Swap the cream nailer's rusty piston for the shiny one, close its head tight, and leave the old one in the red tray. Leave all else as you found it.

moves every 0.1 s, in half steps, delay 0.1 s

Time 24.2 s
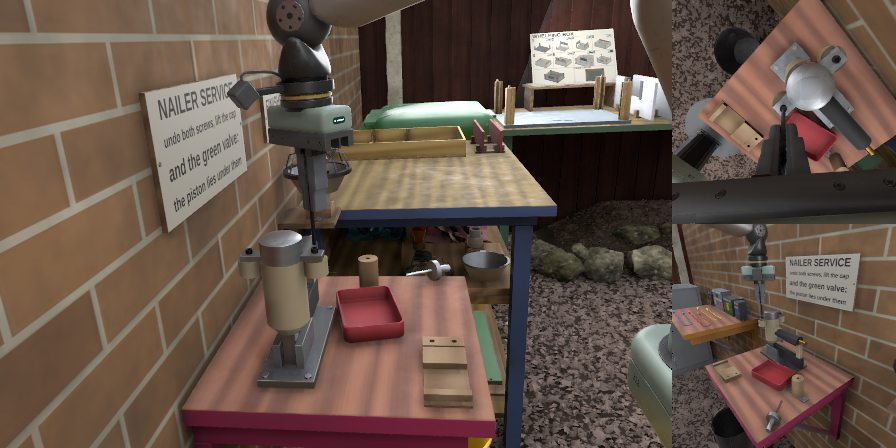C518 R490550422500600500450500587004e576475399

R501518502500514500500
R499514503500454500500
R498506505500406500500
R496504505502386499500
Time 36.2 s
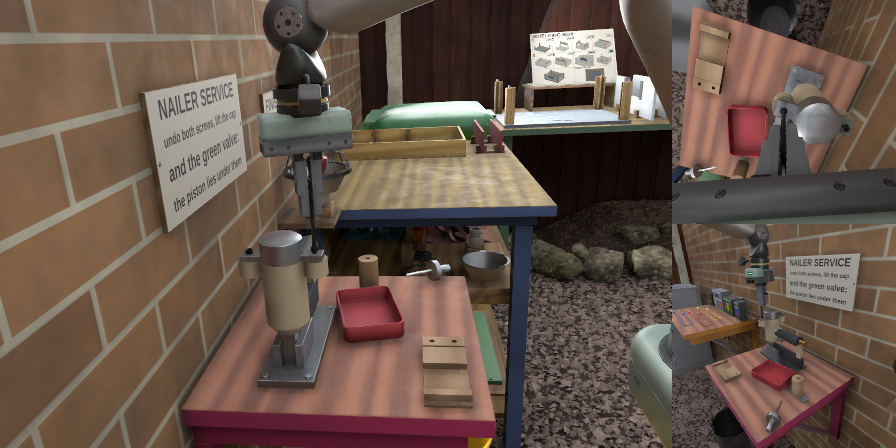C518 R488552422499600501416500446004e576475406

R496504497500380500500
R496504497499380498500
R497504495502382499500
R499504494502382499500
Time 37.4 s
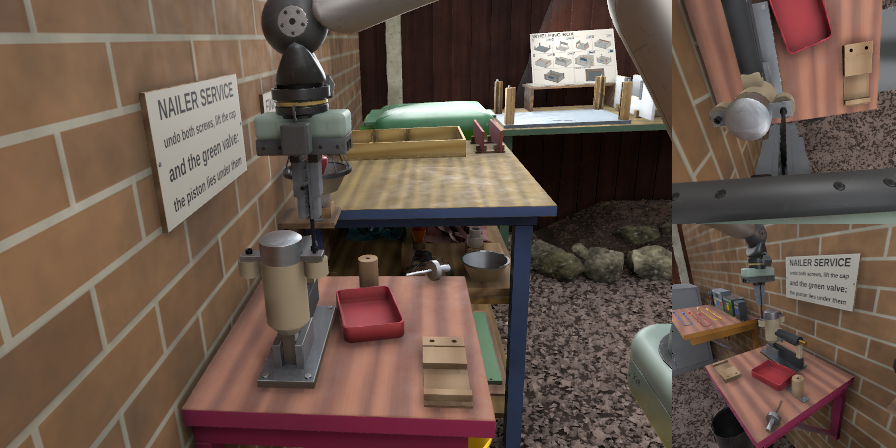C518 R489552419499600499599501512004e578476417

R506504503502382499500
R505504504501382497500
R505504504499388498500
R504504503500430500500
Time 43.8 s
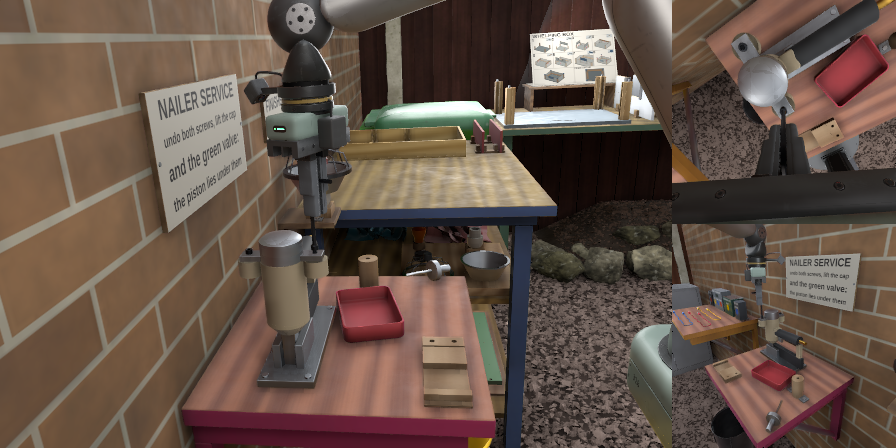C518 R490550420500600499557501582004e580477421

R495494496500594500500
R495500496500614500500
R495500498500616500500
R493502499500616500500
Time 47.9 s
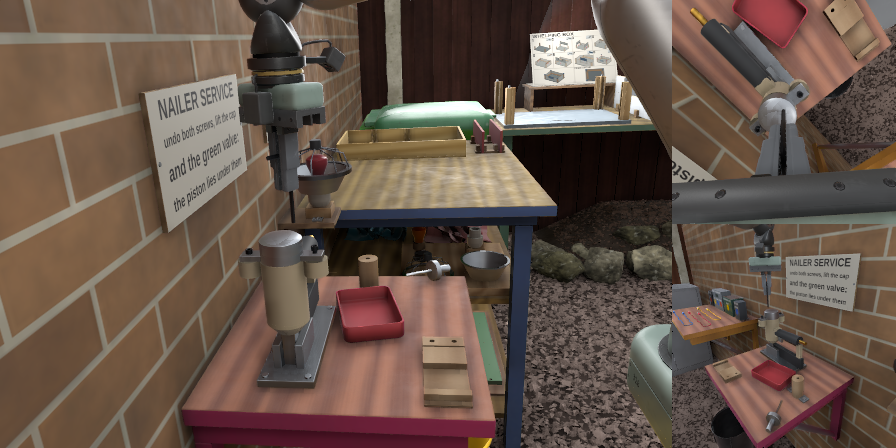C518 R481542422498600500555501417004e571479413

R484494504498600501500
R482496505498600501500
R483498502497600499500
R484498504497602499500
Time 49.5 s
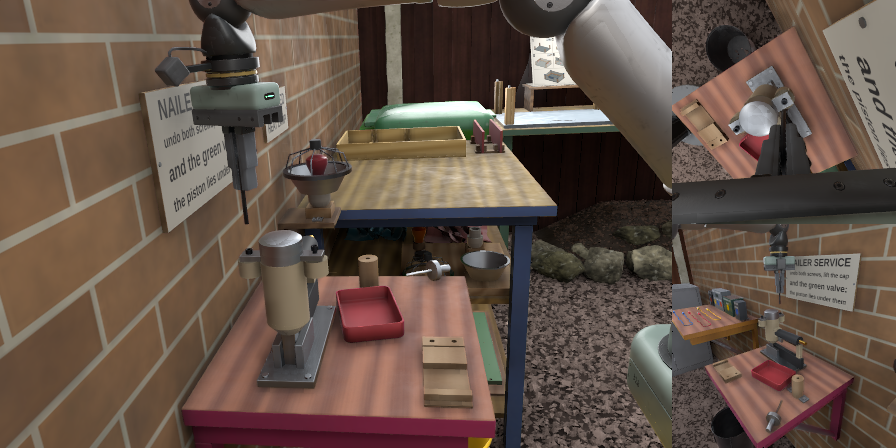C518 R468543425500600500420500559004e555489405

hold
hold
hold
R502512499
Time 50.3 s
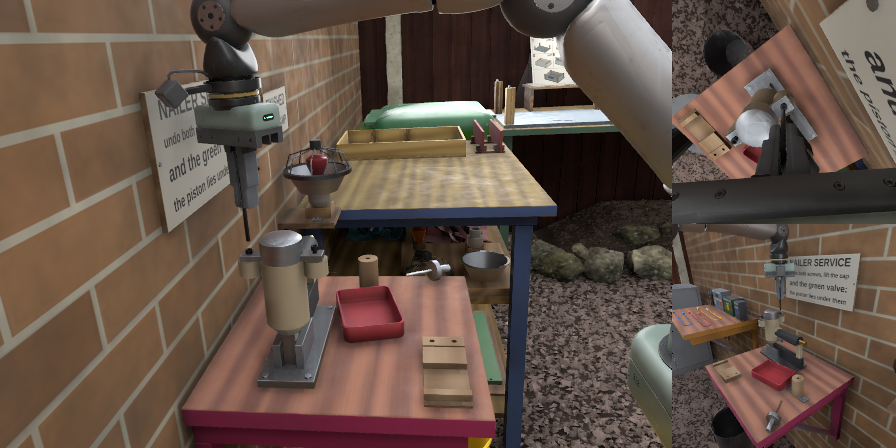C518 R468551425500600500422500562004e555489404

R500518500500492500500
R498510501500452500500
R496504502500408500500
R495504503499390498500
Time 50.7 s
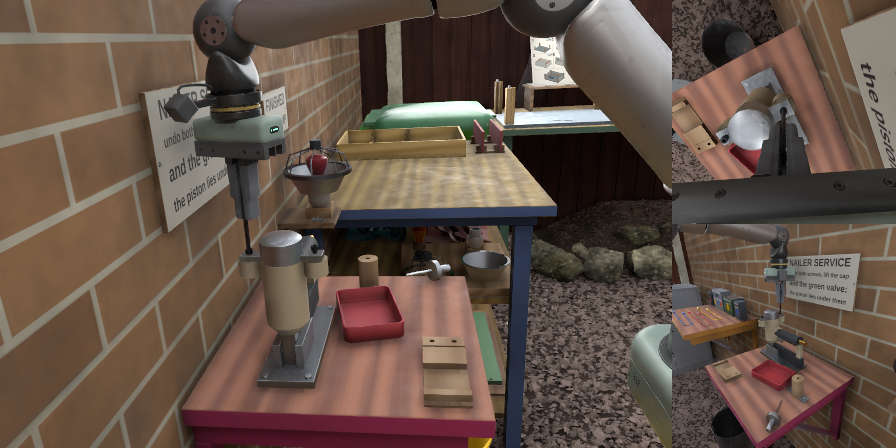C518 R467552426500600500402500520004e556489406

R494504501499386498500
R495504498500384500500
R495504498500384500500
R495504496502386499500
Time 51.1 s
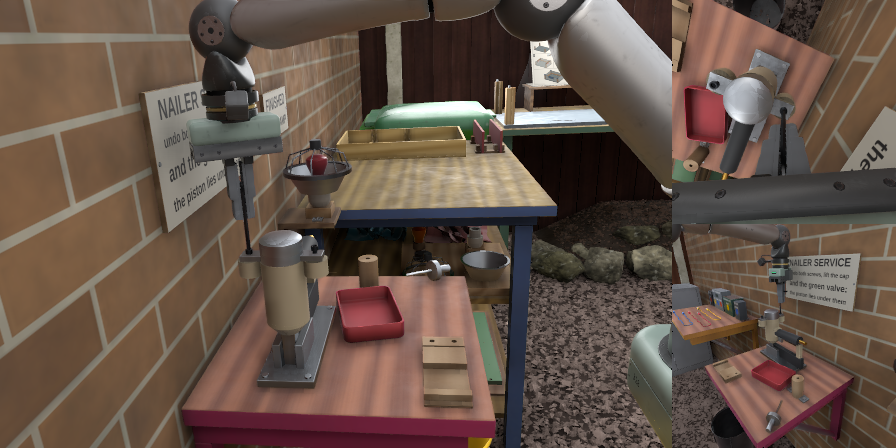C518 R466552425499600500415500447004e555490410

R495504496502386499500
R497504495500384500500
R500504496499386498500
R500504496499386498500
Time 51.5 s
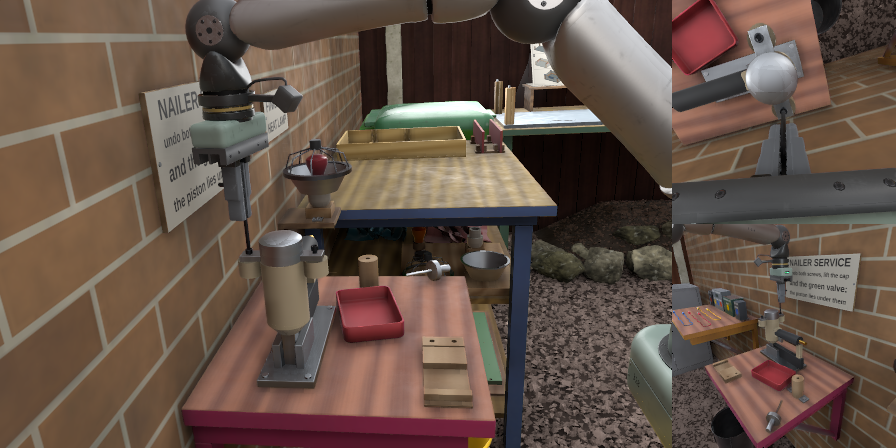C518 R465552424499600500486500401004e555490414

R502504495499384498500
R502504495500384500500
R504504495500386500500e506502524
R504504495500386500500
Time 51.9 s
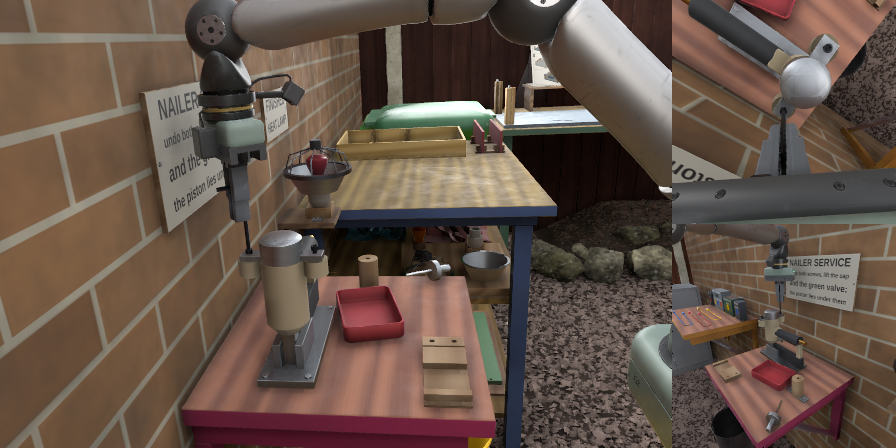C518 R465552423499600500567501426004e556491418

R505504497500386500500
R506504499500386500500
R506504499500384500500
R507504501502384499500
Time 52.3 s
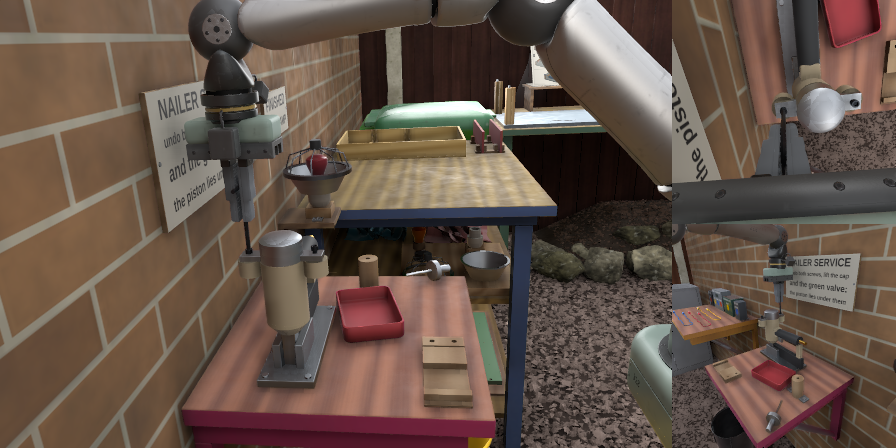C518 R467552422499600500599501515004e557491423

R505504502502394499500
R504504503499434498500
hold
R500504500500496500500
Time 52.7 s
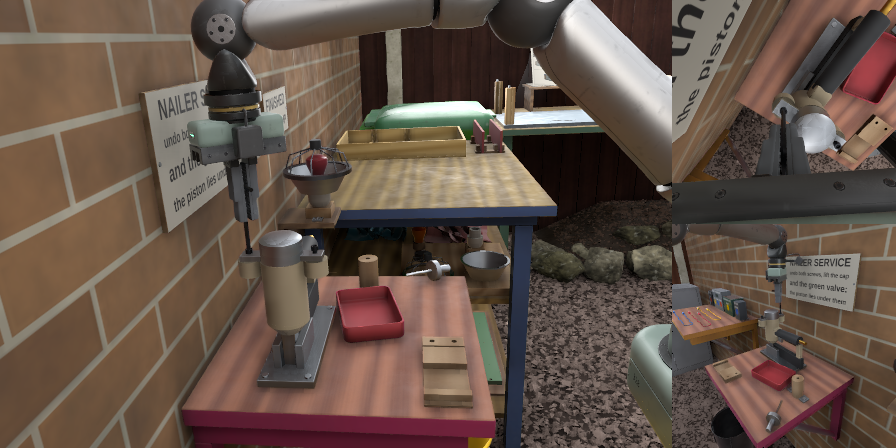C518 R467552423500600500585500552004e558492425

hold
hold
R500492500
R500484500499508498500
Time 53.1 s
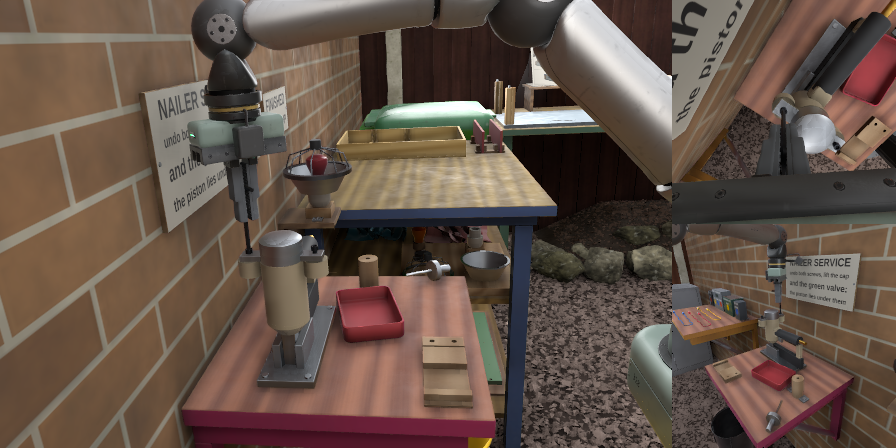C518 R467552423500600500585500552004e558492425

R497486499500548500500
R496496500500590500500
R495500498500610500500
R494500501500614500500e495498487
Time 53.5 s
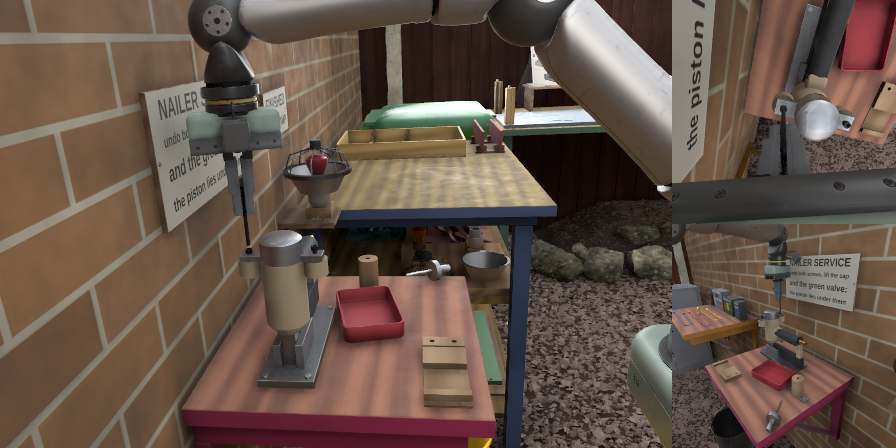C518 R467550423500600500600500497004e557491422

R494498501500612500500
R495500503500612500500
R495500503500614500500
R497500506500614500500
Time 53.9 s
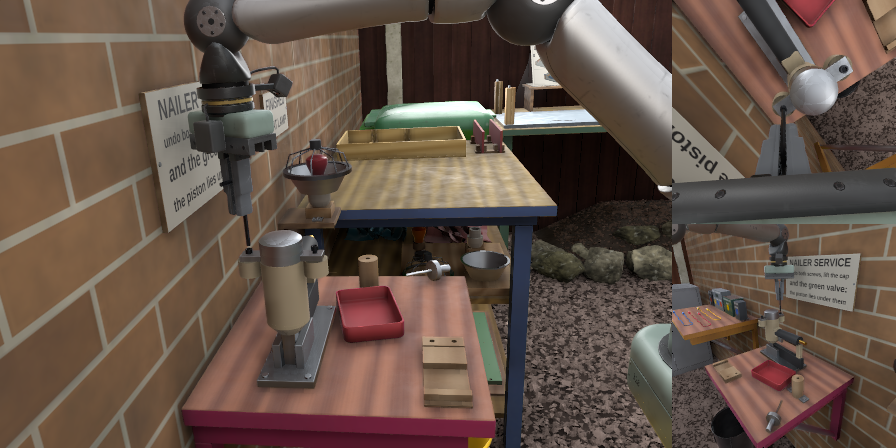C518 R465550423500600500562500422004e556491418

R498500505500614500500
R498500505500612500500
R501500506500612500500
R501500506500614500500
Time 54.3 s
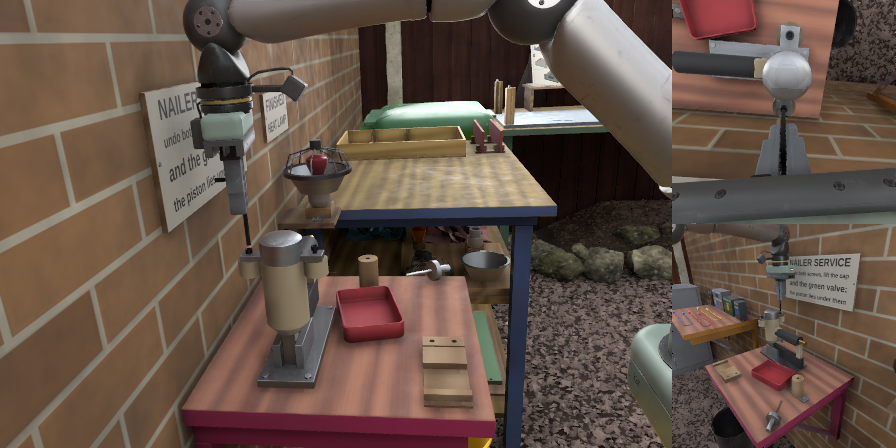C518 R465550425500600500480500402004e555490414

R503500505500614500500
R505500504500614500500
R506500503500614500500
R505500502500612500500
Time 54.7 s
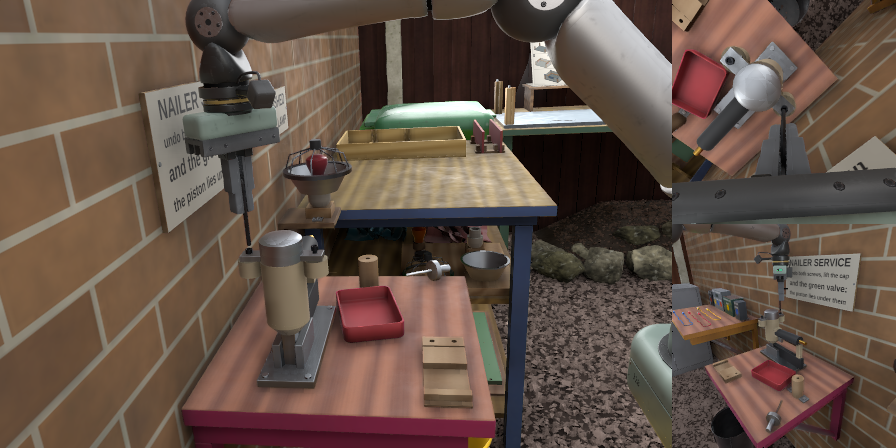C518 R466550426500600500412500453004e555490410

R505500502500612500500
R504500500500614500500
R506500499500614500500
R505502497500606500500
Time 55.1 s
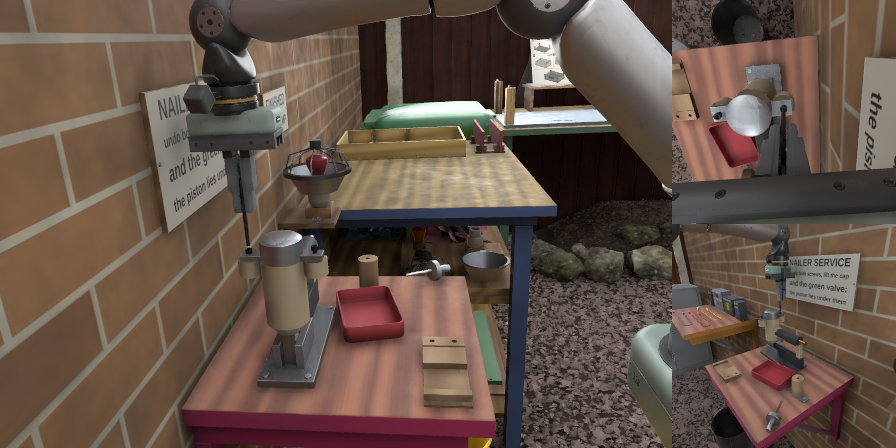C518 R467550426500600500411500546004e555489406

R504510498500564500500
R502518499500514500500
R499514503500456500500
R496506502501408497500
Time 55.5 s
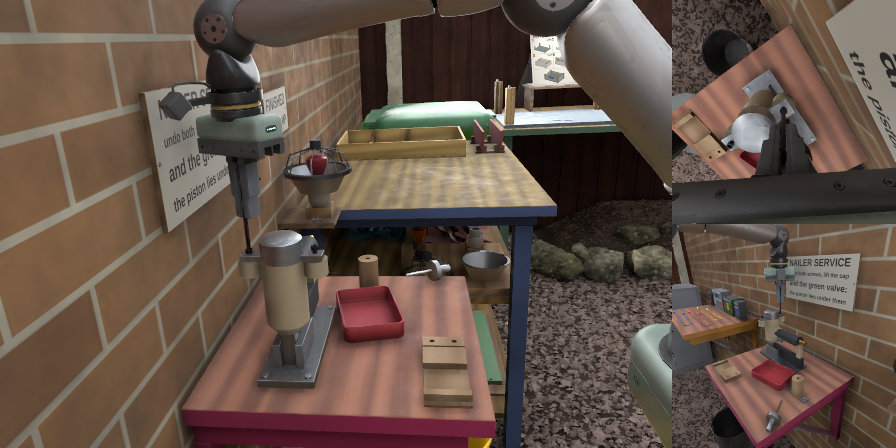C518 R467552425499600500413499549004e556489405

R494504501501388497500e497506529
R494504501500384500500
R496504500500384500500
R495504498499384498500
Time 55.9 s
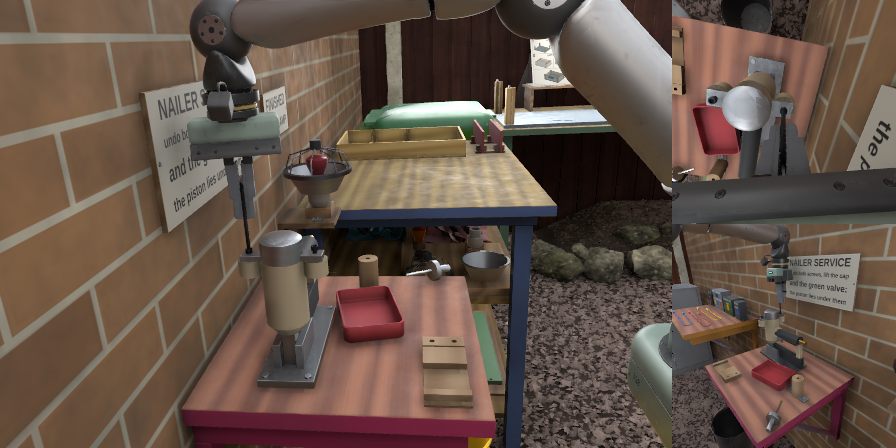C518 R466552426499600501406500466004e555489410

R495504496499384498500
R495504496500384500500
R497504495500384500500
R499504494501384497500
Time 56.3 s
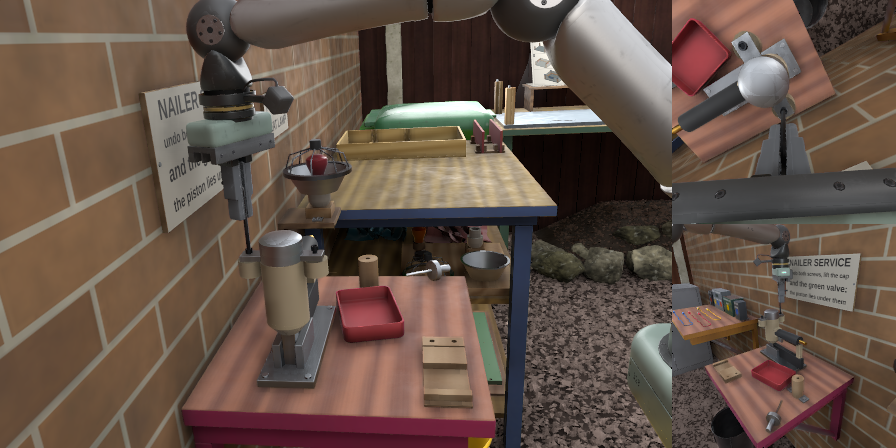C518 R465552425499600500465500406004e555490414

R500504496500384500500
R502504495500384500500
R502504495499384498500
R504504495501384497500
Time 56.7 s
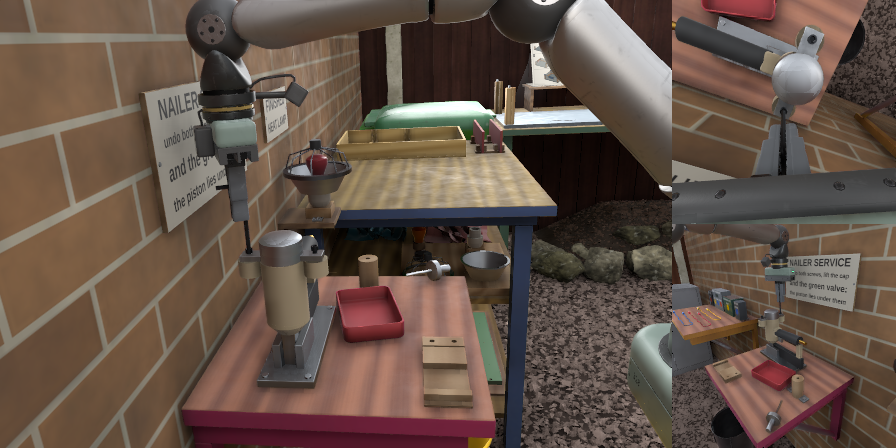C518 R465552423500600500559500419004e556491417

R505504497500386500500
R505504497500386500500
R506504499499384498500
R506504499500384500500
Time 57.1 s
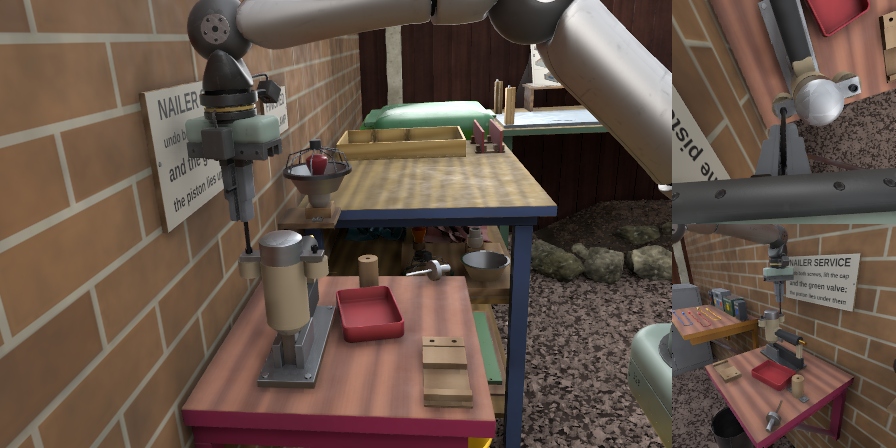C518 R466552423500600500598500482004e557491422

R507504501500384500500e506508528
R505502502500392500500
R504492503499432498500
R500482500500484500500
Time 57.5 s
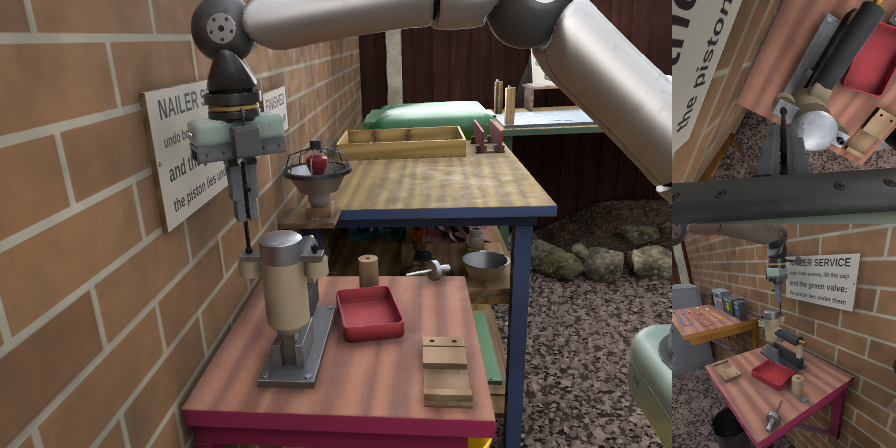C518 R467551423500600499586500552004e558492426

R497486499500544500500
R496496497500590500500
R493500499500610500500
R494500501500614500500
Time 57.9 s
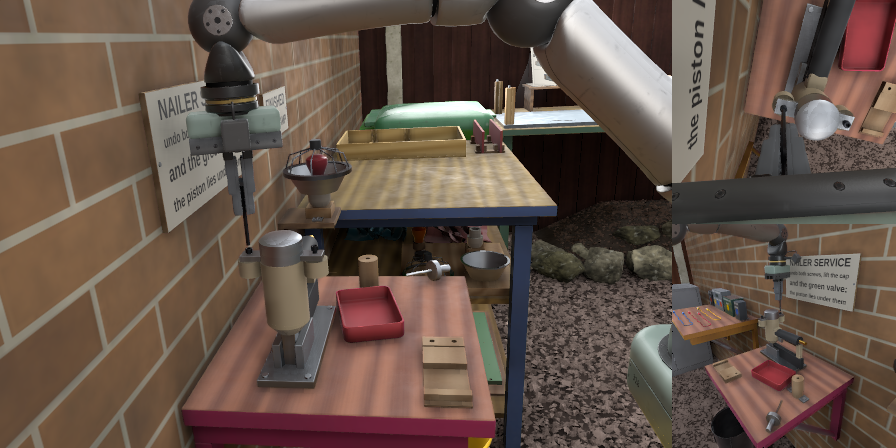C518 R466550422499600500600501497004e557491422

R495500503500614500500
R495500503500612500500
R496500505500612500500
R496500505500614500500
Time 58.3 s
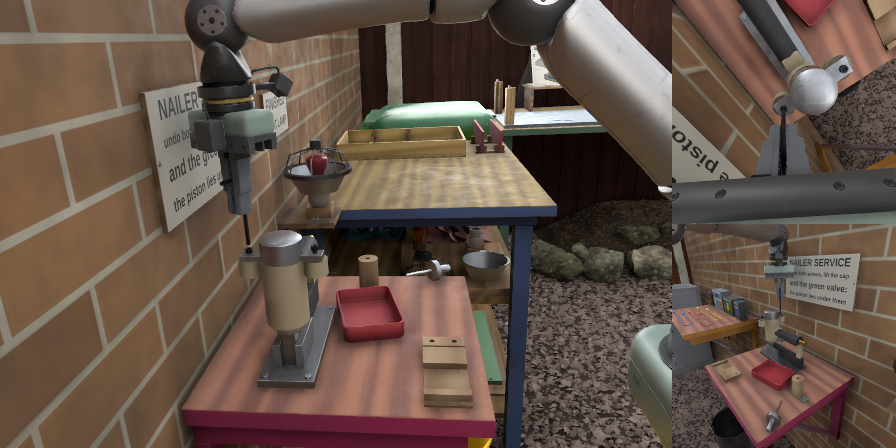C518 R465550423499600500562500422004e556491418

R498498505500614500500
R498500505500612500500
R501500506500612500500
R503500505500614500500
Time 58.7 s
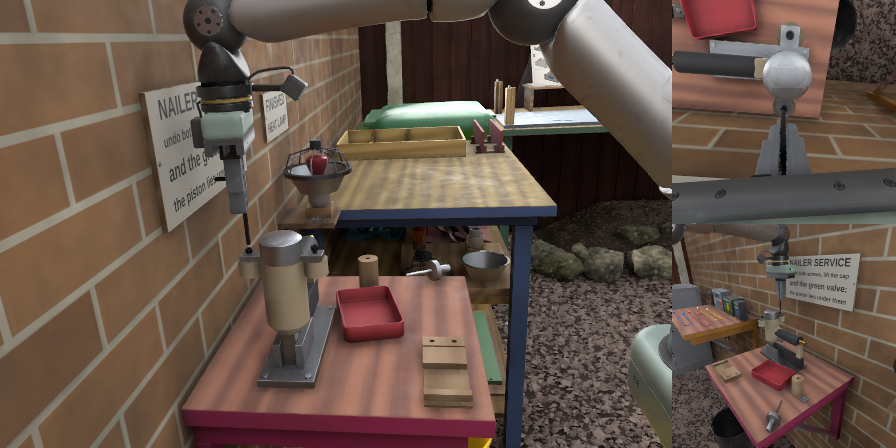C518 R465550424500600501480501402004e555491414

R503500505500614500500e500498491
R503502505500614500500
R505500504500614500500
R505500502500612500500
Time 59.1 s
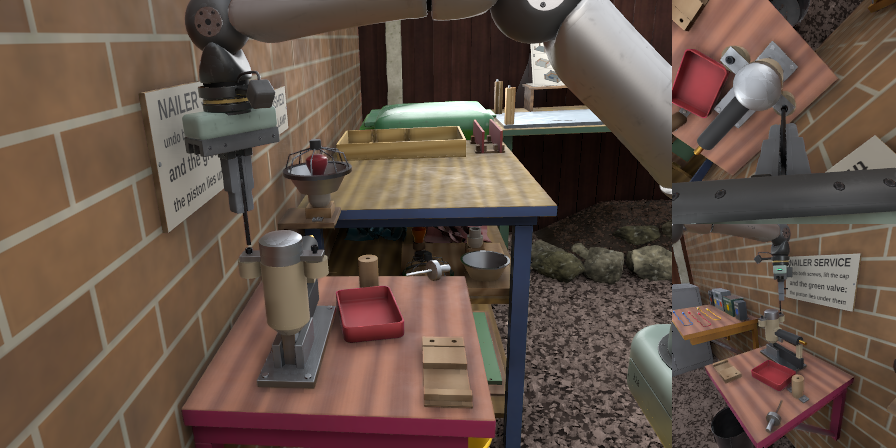C518 R466550425500600501412501453004e555490411

R505500502500612500500
R507500501500614500500
R506498499500614500500
R505500497500606500500
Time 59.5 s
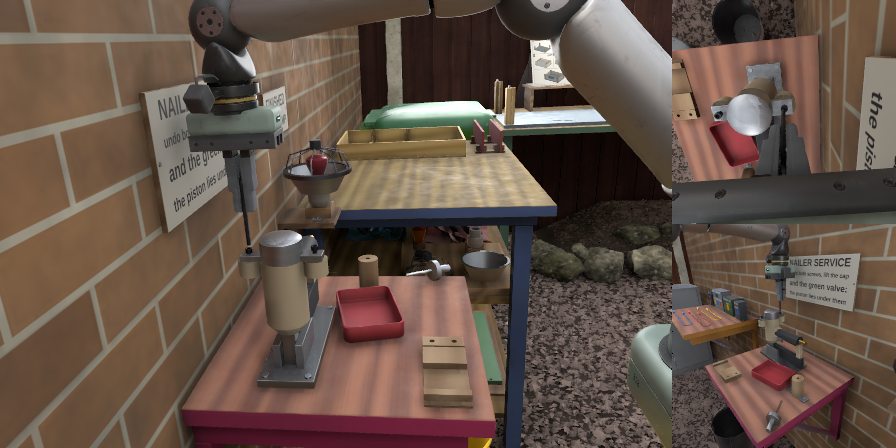C518 R467550426501600500407501537004e555489407

R504500498500564500500
R502500499501522502500
R500500500
hold
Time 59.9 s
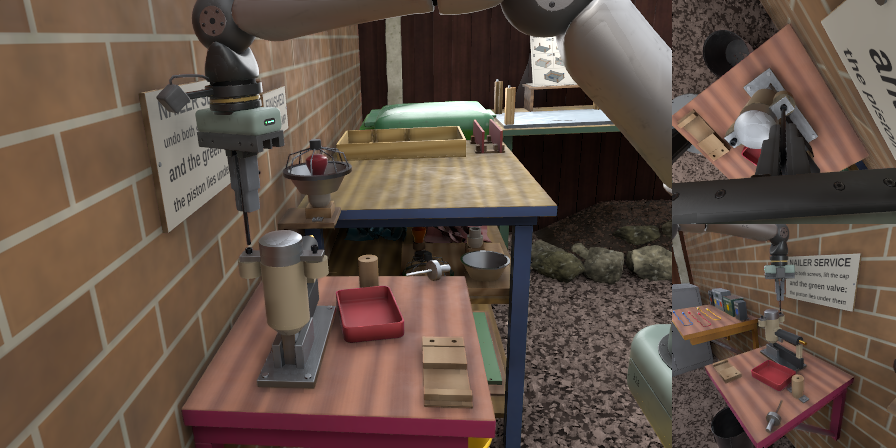C518 R468550425500600500422500562004e556489405

R500502500
R500510500
R500518500499492498500
R497516499499452498500
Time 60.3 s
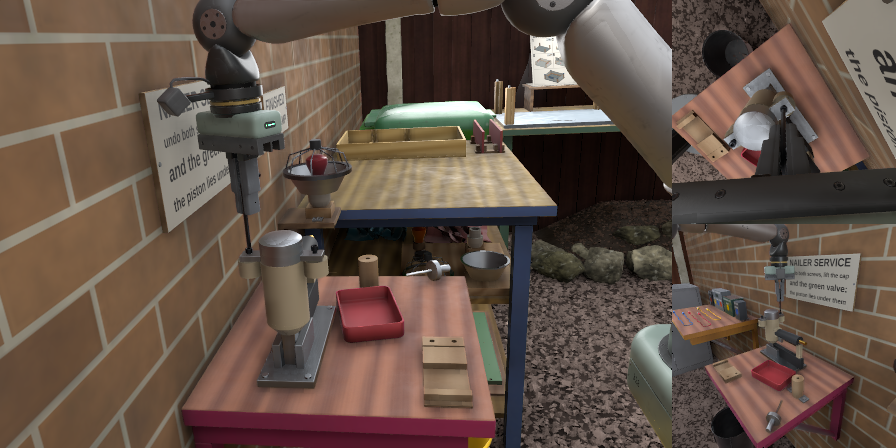C518 R467552425500600500417500556004e556489405

R496508502499408498500
R494504501500388500500
R494504501500386500500
R495504498500386500500
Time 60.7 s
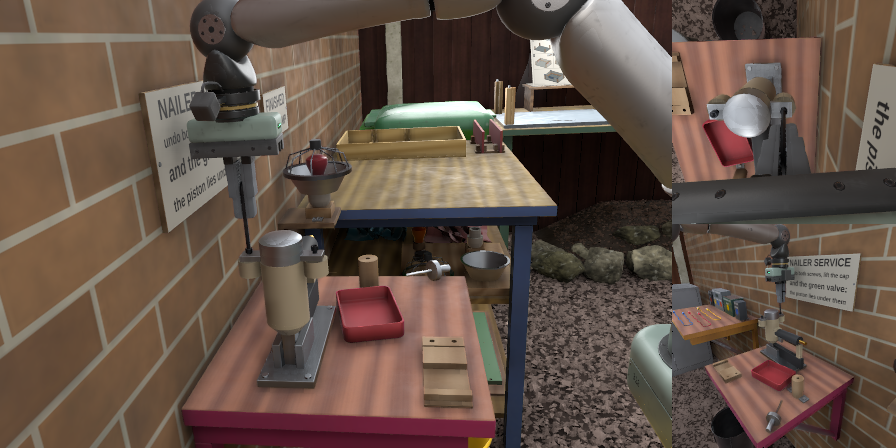C518 R466552426500600501401500487004e555490409

R495504498499386498500
R495504496499386498500
R495504496500384500500
R497504495500384500500
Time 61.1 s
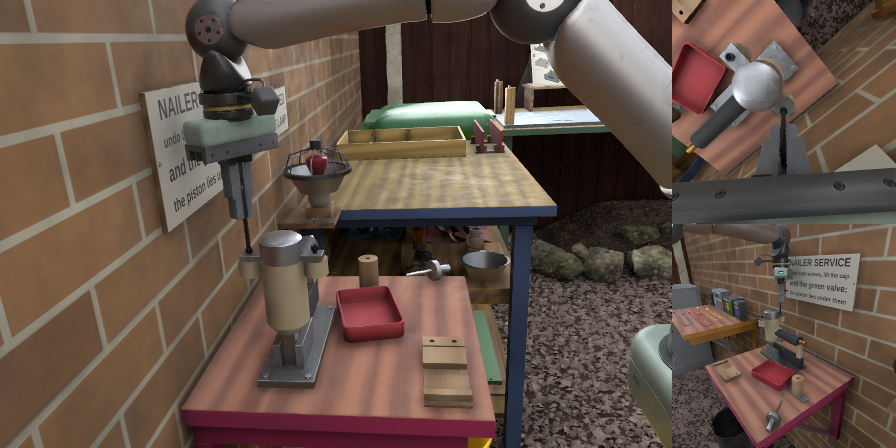C518 R465552425499600501446500416004e555490412

R499504494499386498500
R500504496499386498500
R502504495500384500500e504502525
R503504494500384500500
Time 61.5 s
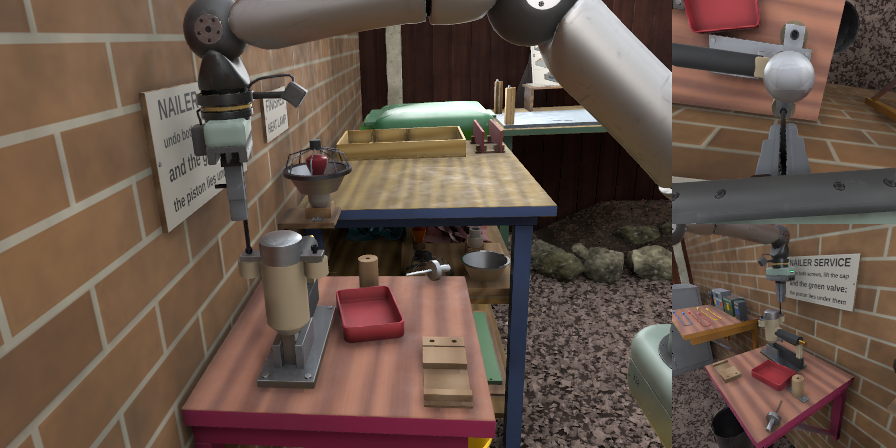C518 R465552423499600500540501408004e555491417

R504504495500386500500
R504504495499386498500
R505504497499386498500
R506504499500386500500
